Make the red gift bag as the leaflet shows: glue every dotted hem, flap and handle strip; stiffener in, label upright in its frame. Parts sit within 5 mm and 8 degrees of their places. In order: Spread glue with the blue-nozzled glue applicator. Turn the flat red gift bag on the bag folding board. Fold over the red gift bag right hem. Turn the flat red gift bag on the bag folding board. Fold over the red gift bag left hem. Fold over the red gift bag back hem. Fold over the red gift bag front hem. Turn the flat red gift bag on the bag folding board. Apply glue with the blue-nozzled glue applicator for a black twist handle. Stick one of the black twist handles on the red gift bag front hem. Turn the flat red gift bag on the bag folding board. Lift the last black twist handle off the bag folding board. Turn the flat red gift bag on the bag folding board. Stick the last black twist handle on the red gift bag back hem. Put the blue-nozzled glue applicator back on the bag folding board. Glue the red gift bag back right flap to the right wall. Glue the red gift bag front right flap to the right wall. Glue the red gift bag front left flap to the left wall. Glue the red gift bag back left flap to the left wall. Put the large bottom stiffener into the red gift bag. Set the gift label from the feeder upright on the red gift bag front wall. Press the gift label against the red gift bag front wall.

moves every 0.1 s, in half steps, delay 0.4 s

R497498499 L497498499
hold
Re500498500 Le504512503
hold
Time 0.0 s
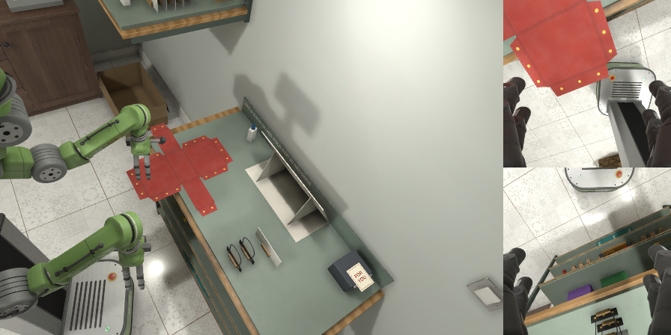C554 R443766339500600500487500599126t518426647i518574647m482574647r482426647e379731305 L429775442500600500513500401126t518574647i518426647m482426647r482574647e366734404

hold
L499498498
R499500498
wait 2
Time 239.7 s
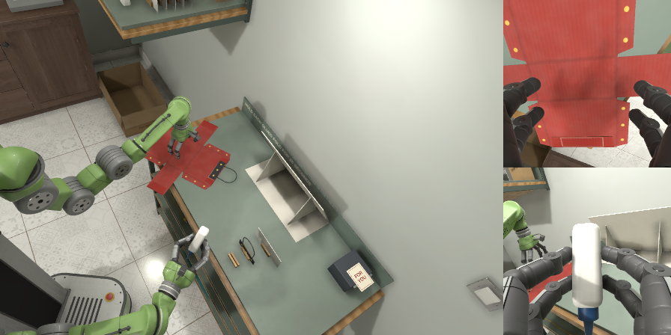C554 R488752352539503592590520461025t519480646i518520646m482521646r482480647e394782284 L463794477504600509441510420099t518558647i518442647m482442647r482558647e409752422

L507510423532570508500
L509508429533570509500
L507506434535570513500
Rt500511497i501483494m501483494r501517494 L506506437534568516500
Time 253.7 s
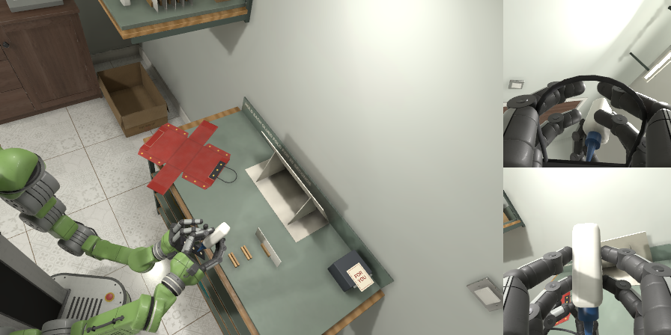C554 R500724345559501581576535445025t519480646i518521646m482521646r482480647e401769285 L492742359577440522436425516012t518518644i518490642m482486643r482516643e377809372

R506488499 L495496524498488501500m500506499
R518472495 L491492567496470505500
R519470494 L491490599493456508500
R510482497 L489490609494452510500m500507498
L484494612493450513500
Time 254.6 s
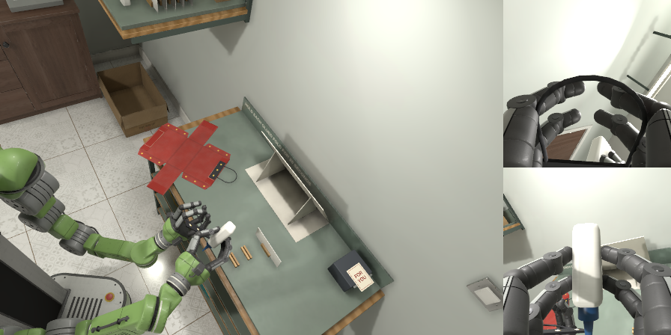C554 R504720344559501581576535445025t519480646i518521646m482521646r482480647e405765285 L491741378571444544438422501012t518518644i518490642m482486644r482516643e379807372

L471530608484452537500
L467536605482454542500
L464540600478458547500
L460546597475460550500
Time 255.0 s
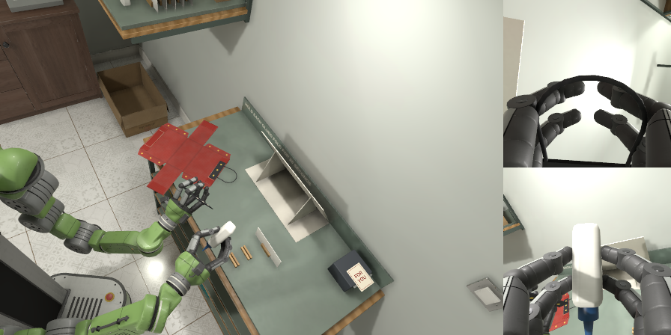C554 R503720344559501581575535445025t519480646i518521646m482521646r482480647e405765285 L486743403558459571454412487012t518518644i518490642m482486643r482516643e383805373

L458552594473464554500
L456558590468468559500
L456560586463474562500
L455562584459480562500m500506499
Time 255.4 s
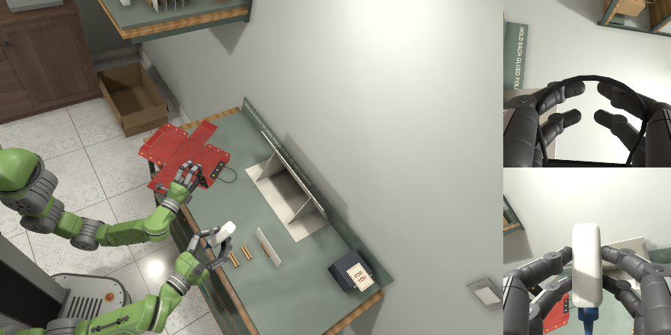C554 R504720344559501581575535445025t519480646i518521646m482521646r482480647e405765285 L479752426540484590487402488012t518518644i518490642m482486643r482516643e389802375

L453564583456486561500
L452566582452490558500
L452564582449496556500m500507498
L453564583445500549500i500502500
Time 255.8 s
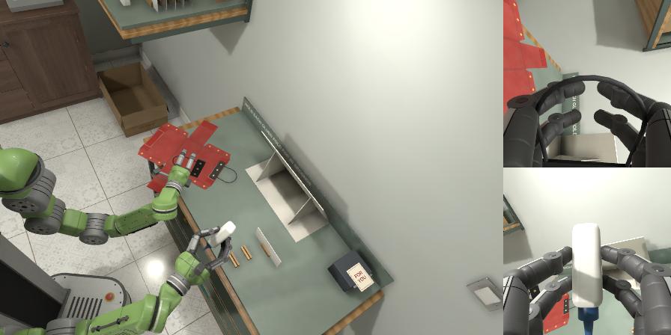C554 R504720344559501581575535445025t519480646i518521646m482521646r482480647e405765285 L470765446518516597529405511012t518518644i518490642m482486643r482516643e395798379

L451562584443502538500
L449562585444502527500
L450560587444500515500i500503499
L447556586445494503500m500506499
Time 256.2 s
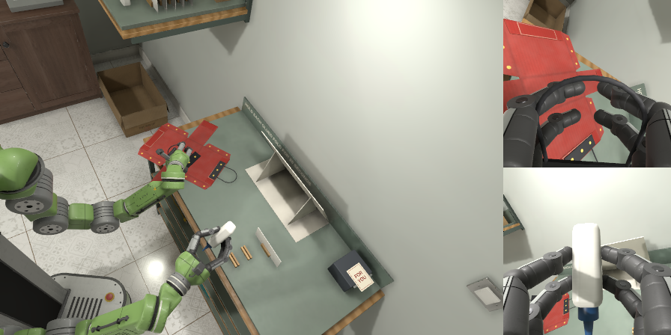C554 R504720344559501581575535445025t519480646i518521646m482521646r482480647e405765285 L460781464495551586564436542012t518518644i518490642m482486644r482516643e402791389

L443554587446488493500
L440548581452482483500
L441540571458476478500m500507498
L448530559464472476500
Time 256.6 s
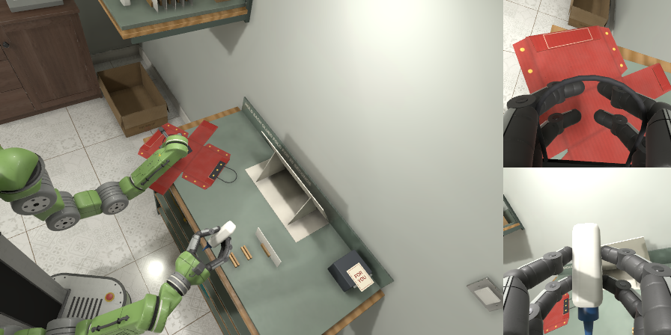C554 R504720344559501581575535445025t519480646i518521646m482521646r482480647e405765285 L449795482481579558575473560012t518518644i518489643m482486643r482516643e405782406

L455520546471472477500
L468512529481478483500
L486502512492490490500
L497498499
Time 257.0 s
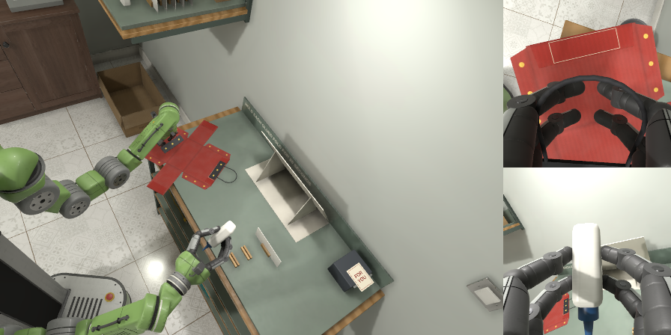C554 R504720344559501581575535445025t519480646i518521646m482521646r482480647e405765285 L437807499484596523565493576012t518518644i518490642m482486644r482516643e402770426

hold
R498498497
hold
hold
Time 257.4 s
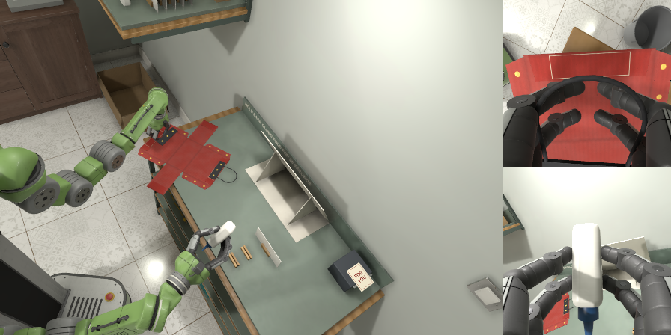C554 R503719344559501581576535445025t519480646i518521646m482521646r482480647e405765285 L431811506493600506552499585012t518518644i518490642m482486643r482516643e398763436

hold
hold
hold
L474516510498498497500m500506499
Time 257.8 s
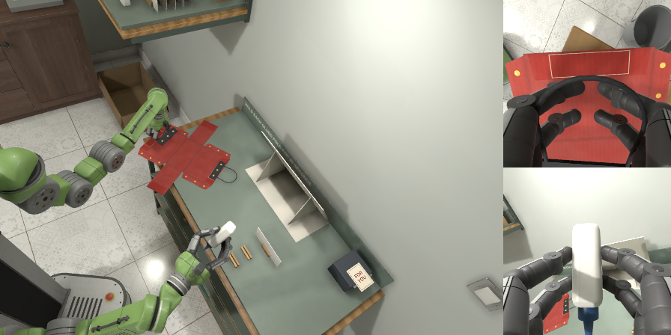C554 R504720344559501581575535445025t519480646i518521646m482521646r482480647e405765284 L431810506493600506552498585012t518518644i518490642m482486643r482516643e398764436

R496496497 L447532527496494493500
L424542540491490489500
L415544545488486486500m500507498
L430556534488488486500
L455562523491490489500
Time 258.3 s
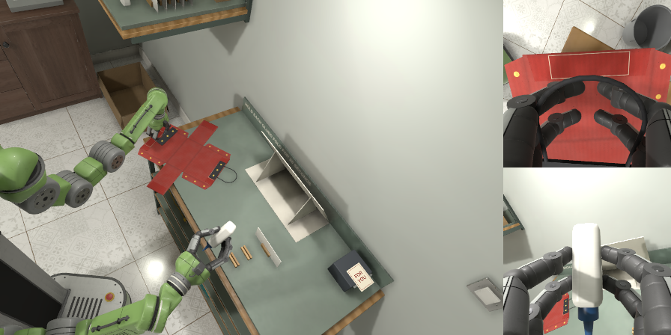C554 R504720344559501581575535445025t519480646i518521646m482521646r482480647e405765284 L429812507494600506552498586012t518518644i518490642m482486643r482516643e397764437

L482554508496494493500m500506499
L499536498
L504540491i500504499m500506500r500494500
L506544490m500506500
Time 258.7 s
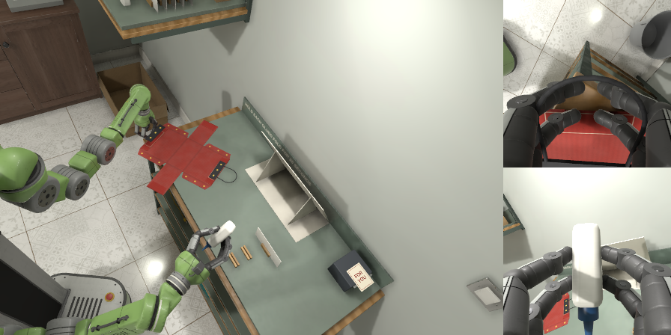C554 R503719344559501581576535445025t519480646i518521646m482521646r482480647e405765285 L414823516503600497544501590012t518518644i518490642m482486643r482516643e387765444

L504546491
L504548491
L503548489
L502548487
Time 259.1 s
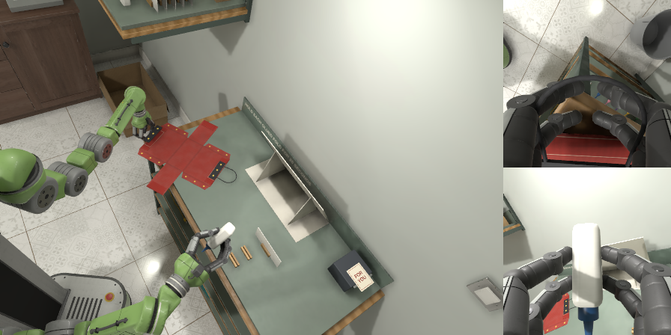C554 R503719343559500581576535445025t519480646i518521646m482521646r482480647e405765285 L412827517507600497542500591012t518518644i518490643m482487641r482514641e385765447

hold
hold
hold
hold
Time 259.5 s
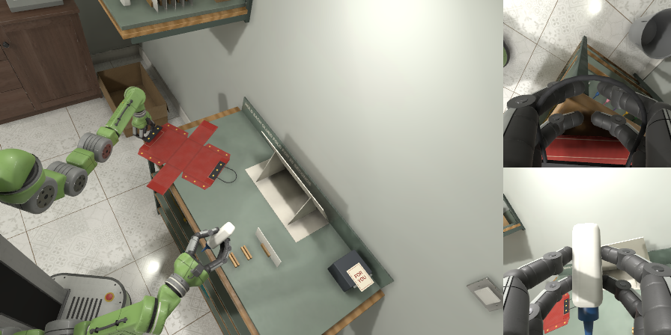C554 R503719343559500581576535445025t519480646i518521646m482521646r482480647e406765285 L412828518508600497542499591012t518518644i518490642m482489639r482513640e385765447

hold
hold
hold
hold
hold
hold
hold
R502502508
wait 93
Rt500512496i501482493m501484495r501516494
hold
hold
hold
hold
hold
hold
